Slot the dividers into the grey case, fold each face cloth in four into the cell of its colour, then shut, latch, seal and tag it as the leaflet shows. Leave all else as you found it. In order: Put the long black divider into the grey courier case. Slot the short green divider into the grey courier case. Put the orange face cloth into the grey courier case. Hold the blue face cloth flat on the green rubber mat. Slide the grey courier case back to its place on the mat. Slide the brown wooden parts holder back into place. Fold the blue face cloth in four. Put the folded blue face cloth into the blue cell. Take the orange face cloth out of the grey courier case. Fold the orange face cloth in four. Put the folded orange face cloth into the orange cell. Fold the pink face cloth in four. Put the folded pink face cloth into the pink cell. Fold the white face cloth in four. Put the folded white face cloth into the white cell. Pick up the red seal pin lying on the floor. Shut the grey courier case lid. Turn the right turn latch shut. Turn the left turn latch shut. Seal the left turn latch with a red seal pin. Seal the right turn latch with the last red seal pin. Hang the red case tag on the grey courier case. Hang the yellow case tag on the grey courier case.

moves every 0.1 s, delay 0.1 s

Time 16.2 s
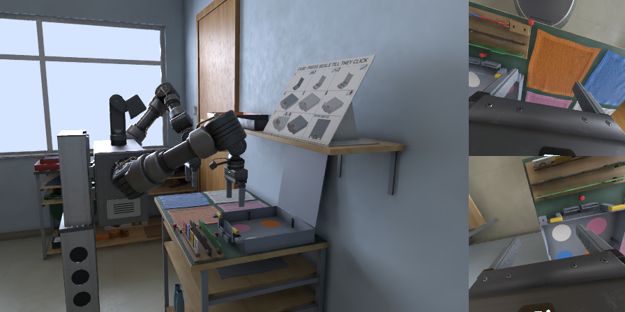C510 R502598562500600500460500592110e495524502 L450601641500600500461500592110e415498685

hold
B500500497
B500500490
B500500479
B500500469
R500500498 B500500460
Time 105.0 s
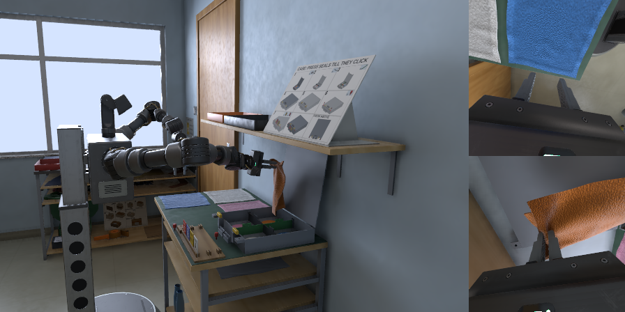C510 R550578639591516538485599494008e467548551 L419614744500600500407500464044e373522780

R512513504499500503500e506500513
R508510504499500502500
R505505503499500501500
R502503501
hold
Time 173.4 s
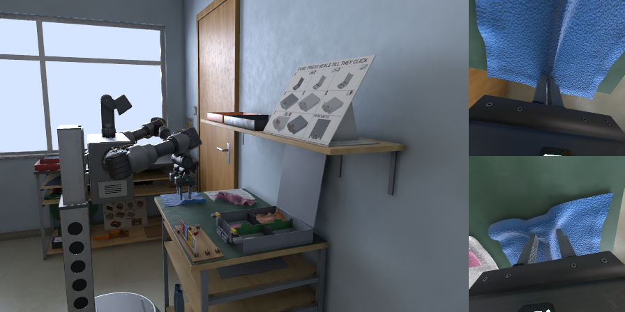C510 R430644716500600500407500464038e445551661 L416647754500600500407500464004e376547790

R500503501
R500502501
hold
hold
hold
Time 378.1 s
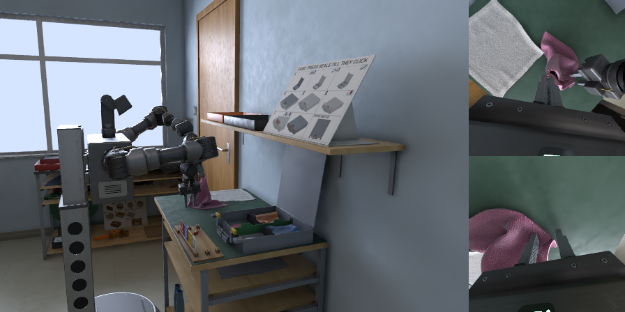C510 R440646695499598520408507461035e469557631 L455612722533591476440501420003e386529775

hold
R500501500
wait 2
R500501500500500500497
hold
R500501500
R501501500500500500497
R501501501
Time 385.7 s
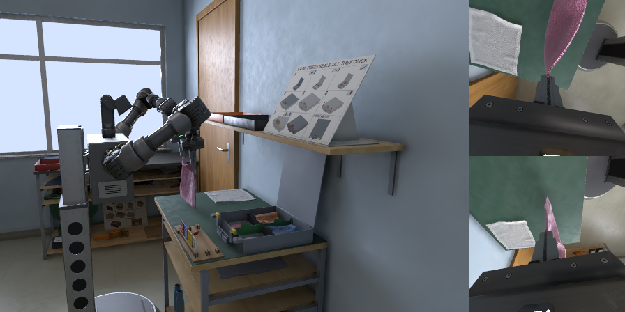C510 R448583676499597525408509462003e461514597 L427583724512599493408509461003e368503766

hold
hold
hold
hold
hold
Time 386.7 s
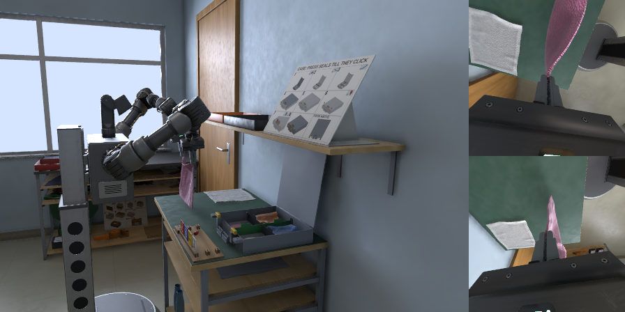C510 R448583676499597525408509462003e461514597 L427583724512599493408509461003e368503766

hold
R497499498 L497500499
R493500497500500501500 L493500497499500501500e496497500
R487500494499500503500 L486501495499500503500
R482500491498499504500 L480501493498500504500
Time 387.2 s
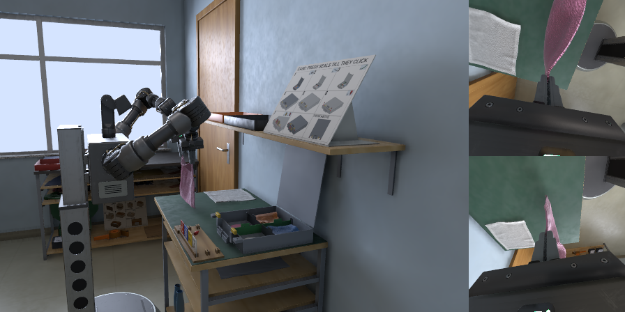C510 R446583675498597525408508462003e461514597 L425583724511599493408507460003e367502766

R477500488497499504500 L475501491498501505500
R473500487497499505500 L472501489498501506500
R471500487496499506500 L471502489498500506500
R471501486496499506500 L471502489497500506500
R471501486496499506500e498498497 L470502489497500507500e491500505
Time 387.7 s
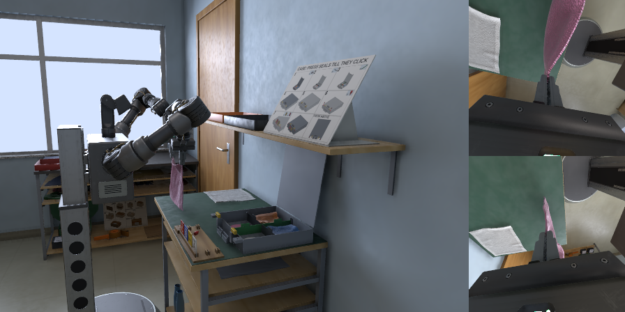C510 R431584668488597519408497460003e461514595 L410584718501599489408497461003e363502769

R472501487496499506500 L470502489497500507500
R471501487496499508500 L470503488497500508500
R471503487496499510500 L470504488496501509500
R471505487496498511500 L471505488495501511500
R471507488495498512500 L471507488495501512500e502508507
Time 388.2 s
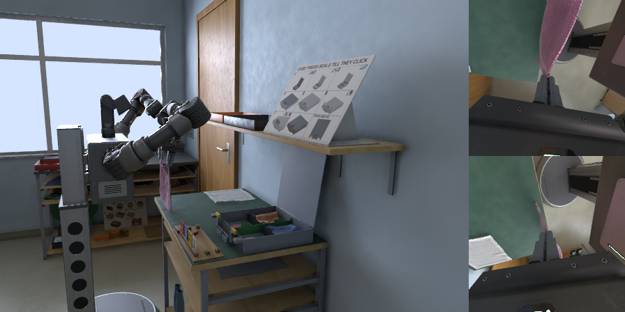C510 R416585661474596512411481459003e463517594 L395586712486598483409481462003e360504772

R474509490495499511500 L474509489495501511500e505508506
R479513491496499509500 L479513491496500509500
R487520495498499506500 L488520494497500506500
R496526498 L496525498
R504525502 L504525502
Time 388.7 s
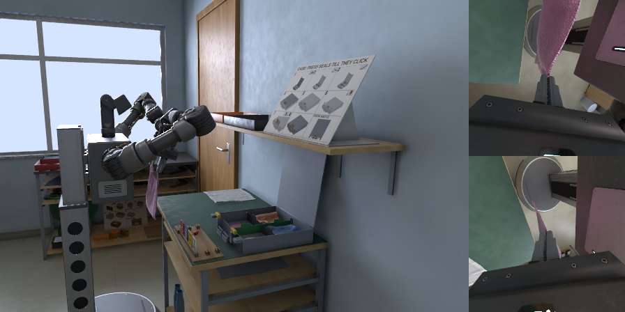C510 R407592657462592506415468459003e467523597 L386593708474594477413467464003e364509775

R510520504 L510520504501500499500
R517512507501501497500 L517512507502500497500
R524505509502501495500e498497499 L524505510502500495500
R528502511502501494500e497494498 L528502512502500494500e503498496
R529501512502501494500e497495499 L529501513503499494500e503496494
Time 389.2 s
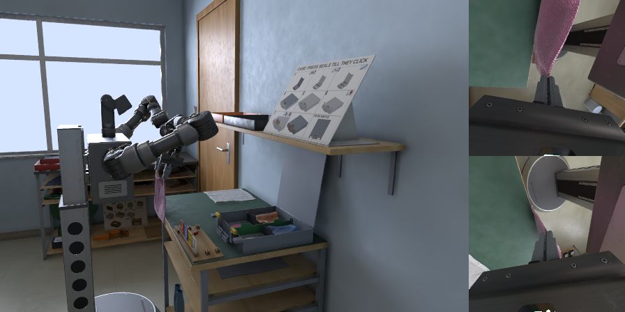C510 R416599661466594508413472459003e469529599 L394601711477595479411471464003e371513775

R529500513503500494500e498496500 L529501512503499494500e504497494
R529500512503500494500e498497501 L529501512503500494500e506498495
R529500512502501494500e499497502 L529500512502500494500e506499496
R529501512502501494500e498496503 L529500512502499494500
R528501512502501494500 L529501512503500494500
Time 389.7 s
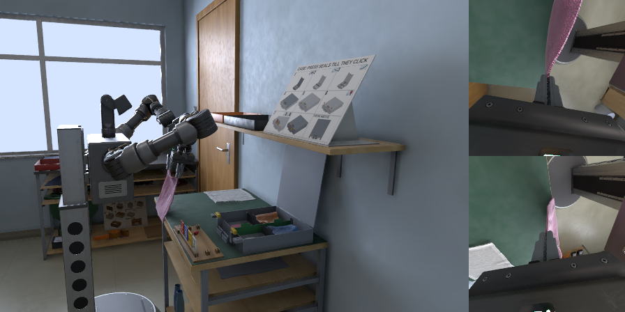C510 R431600667475596512410482460003e468527599 L409601718487598483409482462003e373512773

R529501512502501494500 L528501512503500494500
R529503512503501494500 L528503512503499494500
R528506511503500494500 L528506511502499494500
R526510511502501494500 L527510511502500494500
R525513511502501494500 L525514511503500494500
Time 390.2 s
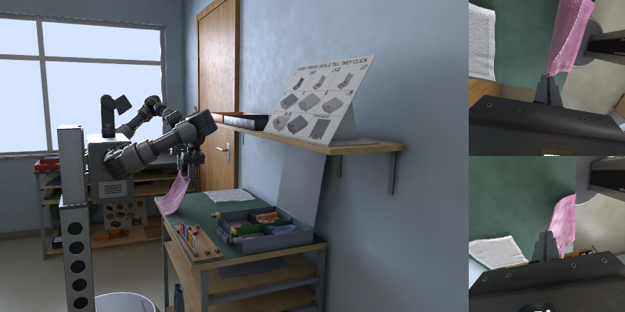C510 R447603674486598517409494460003e468527601 L425604725498599487408493461003e378514770

R524515511503501494500 L524515511503500494500
R525516510503501495500 L524515510502500494500e511507497
R525516510502501495500 L525515510502499494500
R525516510502501494500 L525516510502499494500
R524515510503500494500e501506506 L525516511503499494500
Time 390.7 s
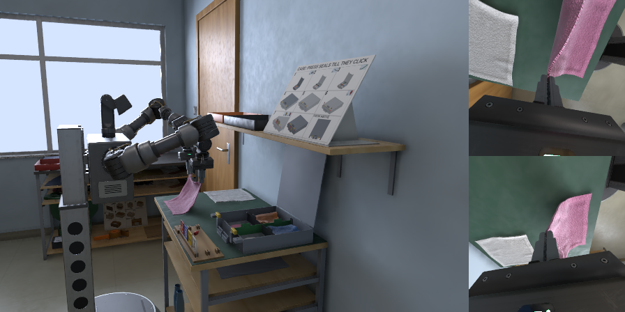C510 R459610679494598520408503461003e470531604 L437611730507599491408503460003e383518770

R524515510503500494500e502507505 L524515510503500494500
R522513509502501494500 L522513508502500495500
R519511507502501495500 L518512507502500496500
R513508506 L513508506501500497500
R508505504501500498500 L508505504501500498500
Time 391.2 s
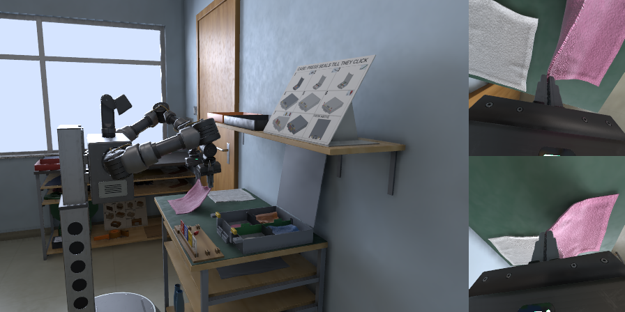C510 R470617684503597524408513462003e471536607 L449619735516599495409513460003e390524769

hold
hold
hold
hold
L500500500
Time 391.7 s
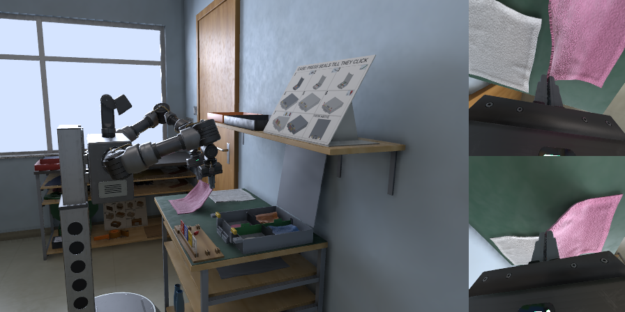C510 R471618685504597525409514462003e471537608 L449619735517599496409514460003e390525769

hold
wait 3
R502500501 L502500501500500499500
R505501501501501499500 L504500502500500498500
R509502502501501497500 L508500505501499497500
R512502503501501497500 L511500506502499497500
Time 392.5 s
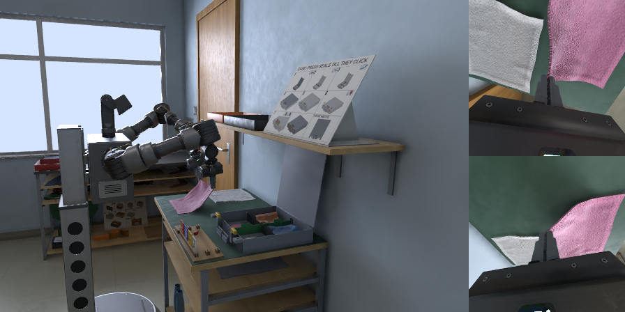C510 R472618685505597525408515463003e471537608 L451619736518598496409515460003e390525769

R509502502501500497500 L508501504501500497500
R502503500501500497500 L501502501501500497500
R492503496501500497500 L491503497
R484503494 L484503493501500498500
R481504492501500499500 L481504492
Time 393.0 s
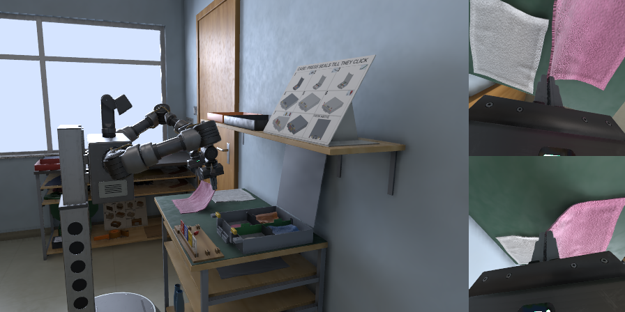C510 R472620684510596527409520463003e472538607 L450620736523597498411520460003e389526770

R481505492 L481505492
R483507492501500499500 L482506493500500499500
R483508493501501498500e500500499 L483508493
R483510493e499500502 L484509493501500498500e499500500
R483510493500500498500 L484510493501500498500
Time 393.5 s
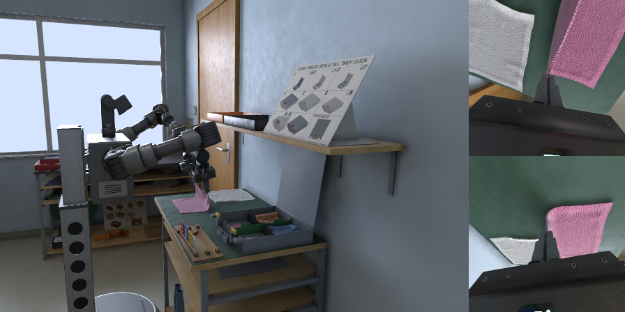C510 R463624680513595528409523465003e472539606 L441624732525597499411523460003e387526772

R484510493501500498500 L484510493501500498500
R484510493501500498500 L484511493501500498500
R484511494501500498500 L484511493501500498500
R484511494501500498500 L484511493501500498500
R485509494501500498500 L485509494501500498500
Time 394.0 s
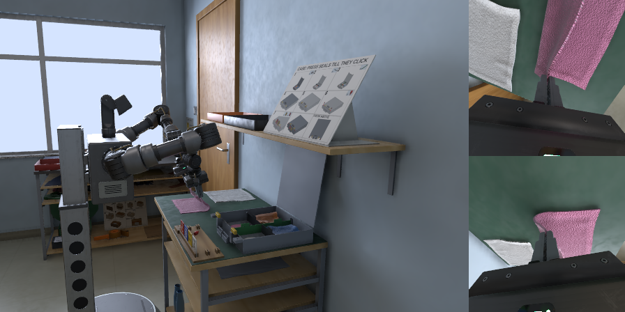C510 R455629677516594530410527465003e473541608 L433630728529596501412527461003e389528772

R488507495500500498500 L487507495501500498500
R491505496 L491506496
R494504498500500499500 L495504498
L498502499
hold
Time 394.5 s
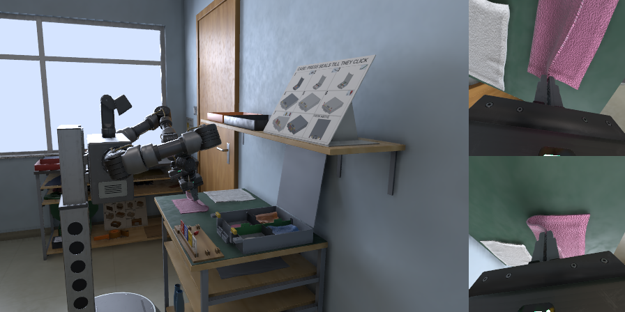C510 R451632675518594530411529465003e472542611 L429632727531595502413529461003e390529772

L499500499500500499500
hold
L500500500
hold
hold
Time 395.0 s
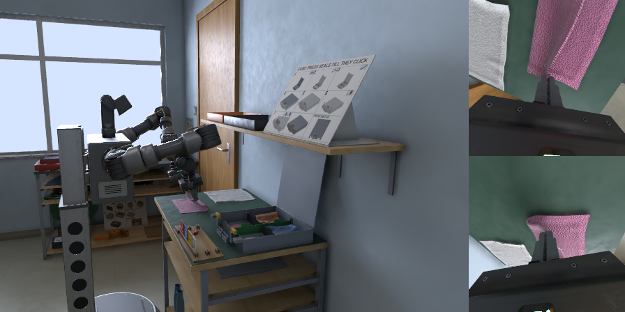C510 R451632675518594530411529465003e472542611 L429632727532595502413530461003e390529772

R499501499 L498500500
R496502498 L497502499
R493504497 L494504499
R490506497 L491506498
R488509496 L488507498e504502496
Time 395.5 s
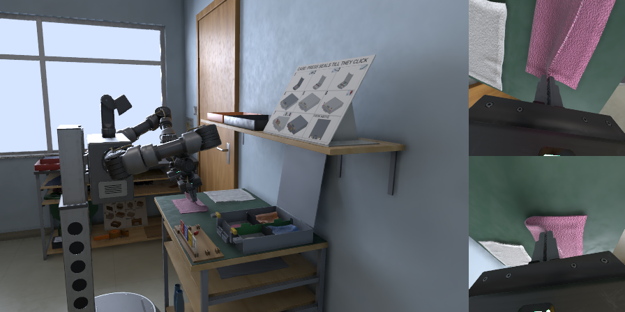C510 R449633674518594530411529465003e472542612 L427634726532595502413530461003e390530772

R486510495 L487509497501500501500
R485510494 L486509496
R486510495 L486510497
R486511495 L487511497
R486512496 L488512497499500501500
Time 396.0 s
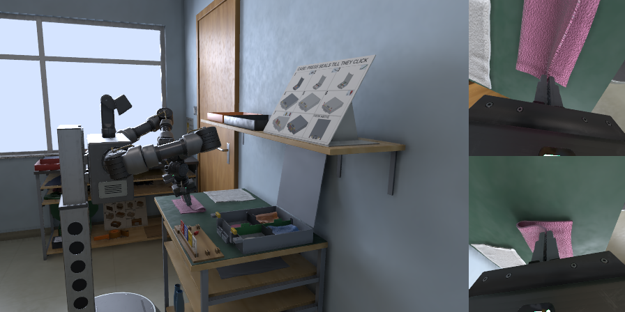C510 R442638672519593530411529465003e472545617 L420638725531595502413529461003e393532770

R488511496 L489511497
R490510496 L490510497
R493507497 L494507498500500501500
R496504499 L497504499
hold
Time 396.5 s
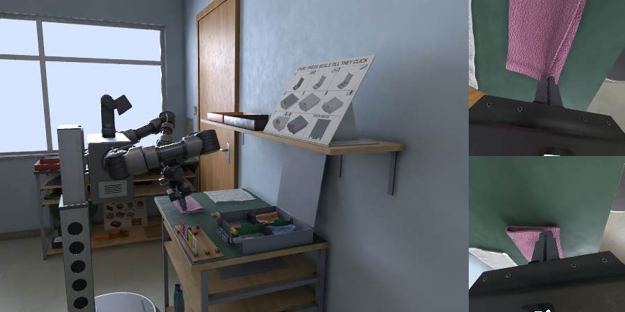C510 R436643670519594530411529465003e470549624 L415643723529596501412527461003e396537769

L499500500
R500500500
hold
L500500500
R500500500501500500530 L500500500500500500529
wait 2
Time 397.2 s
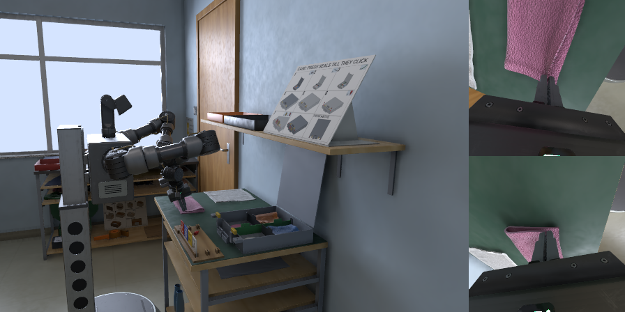C510 R436643670518593531411529465010e471550623 L415644723529596501412527461014e396537769

hold
hold
hold
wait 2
R500496499499500501503e498492499 L500497500499500501503
R500492499497500503500 L500492500499500503500
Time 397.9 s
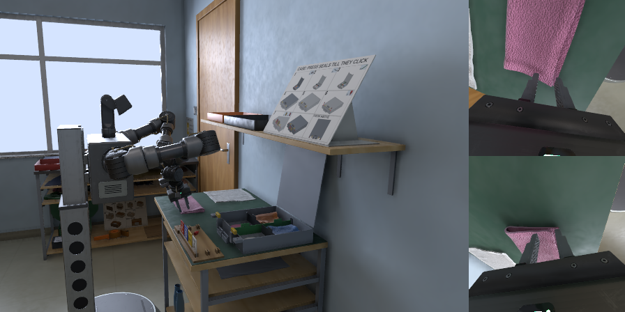C510 R436643670518593531411529465033e471550623 L415644723529596501412527461032e396537769

R501486499495498506500 L500486501497499506500
R502482498494496507500 L500482501496497508500
R506481495494491506500 L501483501496493507500
R508484492494486503500 L502488503497488505500e492485498
R510486490495483501500 L502491504498485504500e495488497
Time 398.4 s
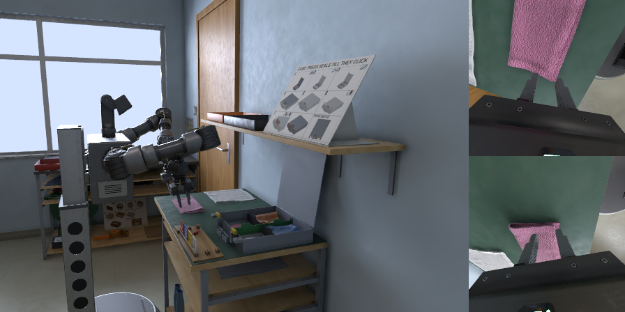C510 R438636669507597523412517455036e472542613 L415636724519598498413516453035e390530772

R511488489495482500500 L503493505499484503500e497491497
R511489489495481500500 L502494505499483502500
R511489489495481500500 L502494505499483502500
R511488489495481500500 L502493505498483502500
R511488489496481500500 L502493505498484502500
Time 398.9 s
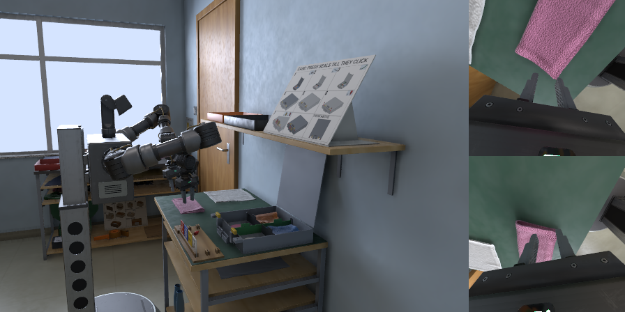C510 R443630664501599516430512430036e472539604 L417633726515599500428511431035e388526771

R511488490496481499500 L502494505499484502500
R512489489495482499500 L502494504499483502500
R512490488496482499500 L503495504498483502500
R512491487497482500500e497490488 L503497504497483502500e497497500
R512492486498482499500 L503500503497482502500
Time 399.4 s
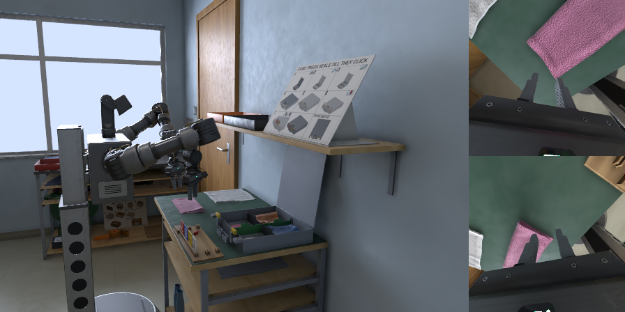C510 R449624658498600509457507410036e472535598 L418630729511599501452506413035e386524772

R512494486499483499500 L504501501496482502500
R512495485500483499500 L504502501496481502500
R513495485500483499500 L505503502496481502500
R513495484500483498500 L504503502496482502500
R513496484501483498500 L504503501496482502500
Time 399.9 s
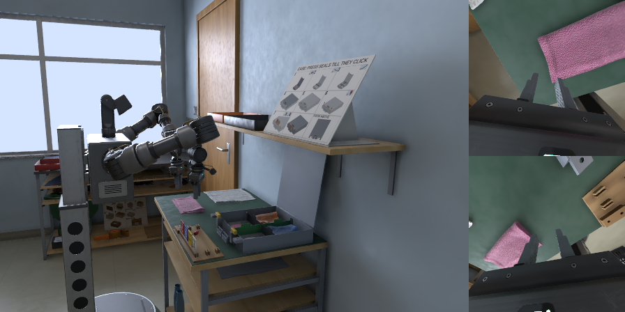C510 R456620650497600506491506401036e471532587 L420631730507600496486497401035e385527774

R512495485501483499500 L504502501496481502500
R512495484500483499500 L504503501496481502500
R512495485500483499500 L505503502495481502500e497504505
R513495485500483499500 L505503502495482502500e497504505
R511496486500485499500 L504502502496484501500
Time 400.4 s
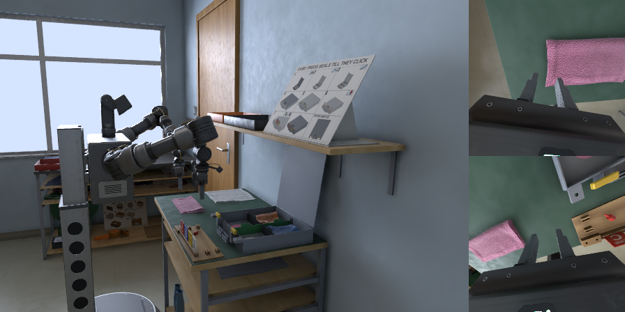C510 R463618642497600506522507403036e470531577 L423632731506599491521490403035e384529777

R509497488500487499500 L503502500497486501500
R507497492500491499500 L502501500498490501500
R504498496500495499500 L502501500499494501500
R502499498 L501500501
R501500499500499500500 L500500500500499500500
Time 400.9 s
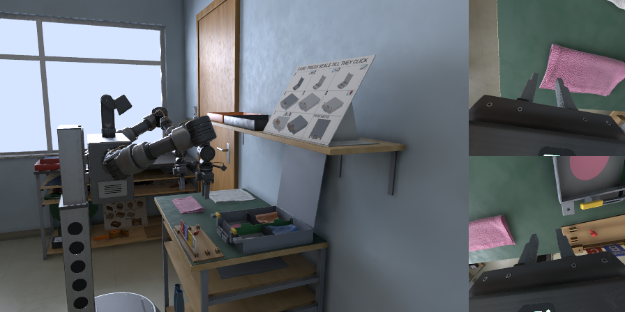C510 R467617637497600506539507408036e469531573 L424633731506599488539486409035e384531778

hold
R499500500
hold
hold
L500501500
L500503499
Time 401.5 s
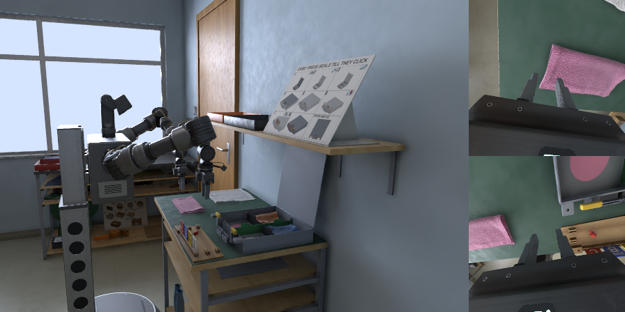C510 R467617637497600506539507408036e469531573 L424633731506599488539486409035e384531778

L500505499499500500500
L500507498
L500508498
L500508497
L501508497499499500500
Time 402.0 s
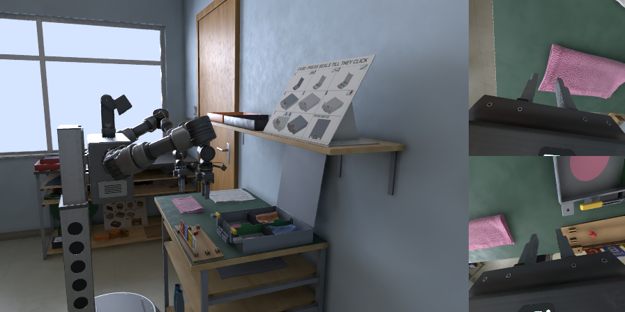C510 R467617637497600506539507408036e469531573 L424637730506599487539486409035e385534778

L501509497
L500509497499500499500
L500509497
L500509497
L500509497499499500500e503513503
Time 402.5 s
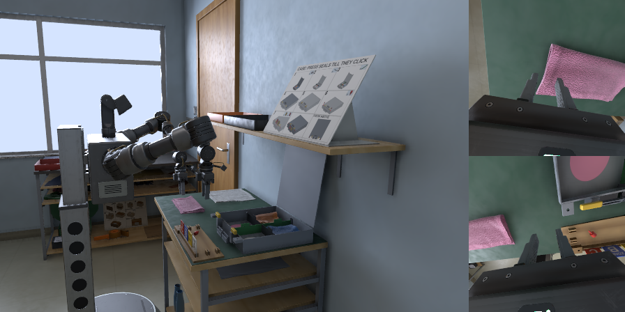C510 R467617637497600506539507408036e469531573 L424641728507599486539484410035e388538779

L501509497e502516505
L501508498e502515504
L500507498e502509502
L500505498499500500500e501505501
L500504498
